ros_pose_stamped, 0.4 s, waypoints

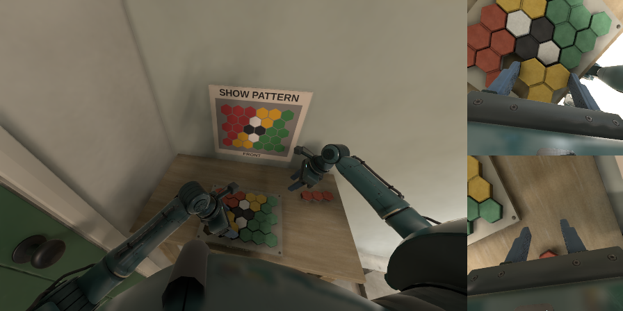R 476 -333 54, 23 34 -91, 82 -57 0, 50. L 364 -54 62, 6 -41 -91, -99 -13 -1, 81. Base. Head -11 44. Camera 110 -16 606, 71 -14 -69, -20 -98 0
right_pose: {position: {x: 0.4757, y: -0.3327, z: 0.0540}, orientation: {x: -0.866, y: -0.454, z: -0.184, w: 0.098}}
right_gripper: {position: 0.0499}
left_pose: {position: {x: 0.3640, y: -0.0536, z: 0.0623}, orientation: {x: 0.735, y: -0.644, z: 0.162, w: 0.138}}
left_gripper: {position: 0.0806}
base: {forward: 0.0000, left: 0.0000, turn_left: 0.000}
head: {pan: -0.198, tilt: 0.761}

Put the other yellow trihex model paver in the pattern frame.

right_pose: {position: {x: 0.4471, y: -0.3637, z: 0.0541}, orientation: {x: -0.885, y: -0.418, z: -0.184, w: 0.086}}
left_pose: {position: {x: 0.3626, y: -0.0553, z: 0.0633}, orientation: {x: 0.735, y: -0.644, z: 0.162, w: 0.138}}
left_gripper: {position: 0.0707}
